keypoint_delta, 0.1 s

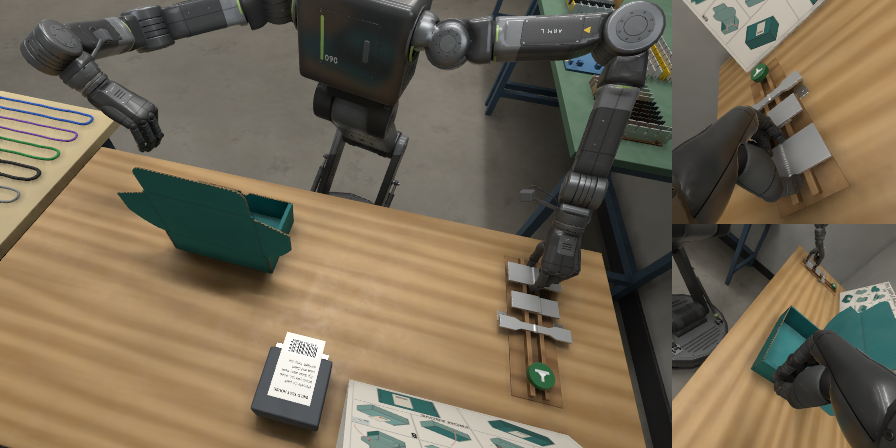R -378 564 610, 0 100 0, 97 0 -24, 0, tips 13 41 124, 22 49 125, 4 50 125, -12 51 122, -28 53 109. L 498 736 383, 0 100 0, 22 0 98, 29, tips 15 -15 124, 15 -74 125, 6 -44 70, -10 -40 61, -21 -40 55. Base. Camera 762, 4 82 57, 100 -5 0

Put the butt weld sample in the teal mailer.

R500500500500500500500500500t500504498i500501500m500500500r500500500l500500500 L500500500497499486504499515t502477495i502524494m500500497r500500497l500501499 B500500500
